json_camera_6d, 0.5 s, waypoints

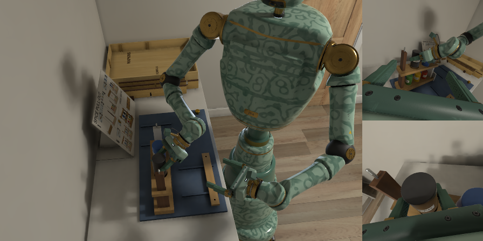R -93 180 1274, -69 71 13, -49 -60 64, 53. L 132 186 1121, -83 -28 48, 55 -59 59, 110. Base. Camera 1250, -3 -71 -70
{"right": {"position": [-0.093, 0.180, 1.274], "rotation": [-0.527, -0.377, -0.762, -0.492, -0.595, 0.635], "gripper": 0.053}, "left": {"position": [0.132, 0.186, 1.121], "rotation": [-0.122, -0.753, -0.647, 0.547, -0.595, 0.589], "gripper": 0.110}, "base": [0.000, 0.000, 0.000]}

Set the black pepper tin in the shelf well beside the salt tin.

{"right": {"position": [-0.093, 0.185, 1.280], "rotation": [-0.527, -0.377, -0.761, -0.492, -0.595, 0.635], "gripper": 0.043}, "left": {"position": [0.132, 0.185, 1.121], "rotation": [-0.122, -0.753, -0.646, 0.547, -0.594, 0.589], "gripper": 0.110}, "base": [0.000, 0.000, 0.000]}
